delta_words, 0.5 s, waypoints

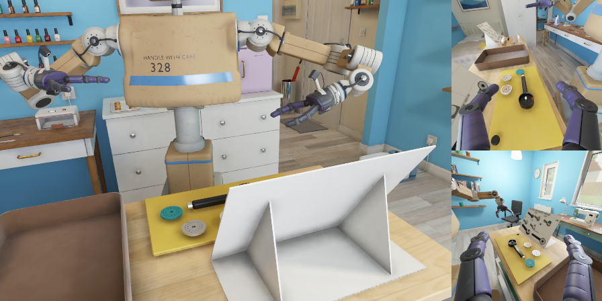R -375 143 843, 95 7 -30, -30 -3 -95, 126, tips 0 -74 146, 0 74 147. L 151 261 856, -92 35 -20, -19 5 98, 100, tips 0 59 147, 0 -57 147. Base. Camera 501, -1 38 92, 100 4 0

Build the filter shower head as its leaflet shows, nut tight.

R left 1 near 1 tipaway 0 L left 81 down 70 near 85 tipaway 12 ccw 4 tipright 33 close 25t500486500i500513500 B500500500
